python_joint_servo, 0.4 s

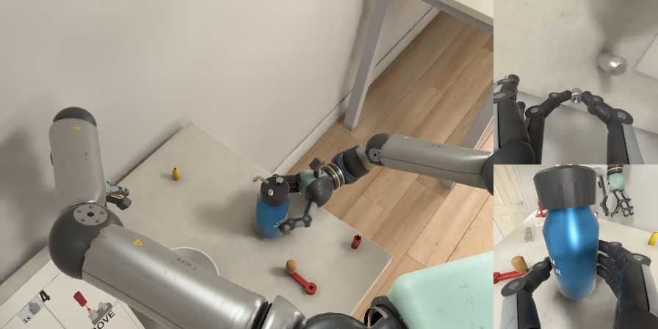R joints 57 12 -90 48 -31 62 120, 529 126 53, -29 95 -9, 96 29 0, 63, tips 0 -42 144, 23 38 146, 0 38 146, -23 38 146. L joints 93 50 -115 59 -70 13 62, 596 505 66, 1 -1 -100, -78 62 -1, 13, tips 0 17 144, 23 -89 139, 0 -13 146, -23 -88 140. Torso joints 803. Base. Camera -87 417 1139, 56 -20 -80, -28 -96 4
right.servo_j([1.002, 0.206, -1.567, 0.833, -0.541, 1.085, 2.094])
right.gripper.move(0.063)
right.move_thumb(0.000, -0.042, 0.144)
right.move_index(0.023, 0.038, 0.146)
right.move_middle(0.000, 0.038, 0.146)
right.move_ring(-0.023, 0.038, 0.146)
left.servo_j([1.625, 0.877, -2.008, 1.026, -1.228, 0.235, 1.085])
left.gripper.move(0.013)
left.move_thumb(0.000, 0.017, 0.144)
left.move_index(0.023, -0.089, 0.139)
left.move_middle(0.000, -0.013, 0.146)
left.move_ring(-0.023, -0.088, 0.140)
torso.move(0.803)
base.move(0.000, 0.000, 0.000)

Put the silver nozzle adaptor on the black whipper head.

right.servo_j([1.002, 0.206, -1.567, 0.834, -0.543, 1.084, 2.096])
right.gripper.move(0.048)
right.move_thumb(0.000, -0.008, 0.135)
right.move_index(0.023, 0.019, 0.143)
right.move_middle(0.000, 0.019, 0.143)
right.move_ring(-0.023, 0.019, 0.143)
left.servo_j([1.636, 0.869, -2.009, 1.012, -1.250, 0.244, 1.075])
left.gripper.move(0.001)
left.move_thumb(0.000, 0.003, 0.138)
left.move_index(0.023, -0.079, 0.145)
left.move_middle(0.000, 0.008, 0.136)
left.move_ring(-0.023, -0.078, 0.145)
